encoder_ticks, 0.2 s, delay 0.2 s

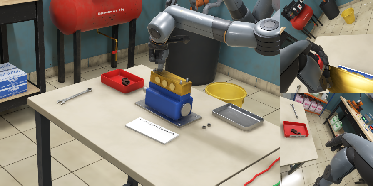R joints 9 10 -18 135 -2 -106 22, 481 -175 262, 0 0 -100, 100 0 0, 96, tips 17 -13 122, 29 106 123, 6 107 125, -18 107 121. L joints 42 53 -44 93 95 -67 -53, 569 162 141, -1 0 -100, -6 100 0, 4, tips 17 -31 107, 25 -59 109, 6 -44 71, -13 -41 63. Torso joints 739. Base. Camera 634 1745 787, 0 -90 -43, -100 -3 5
2154,2158,1848,3584,2030,842,2297,96,17,-13,122,29,106,123,6,107,125,-18,107,121,2522,2656,1546,3110,3131,1283,1446,4,17,-31,107,25,-59,109,6,-44,71,-13,-41,63,739,0,0,2048

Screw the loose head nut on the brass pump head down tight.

2155,2157,1850,3582,2032,843,2296,96,17,-13,122,29,106,124,6,107,125,-18,107,121,2402,2725,1526,3308,2720,1473,2131,8,17,-29,107,25,-64,109,6,-44,73,-13,-41,65,739,0,0,2048
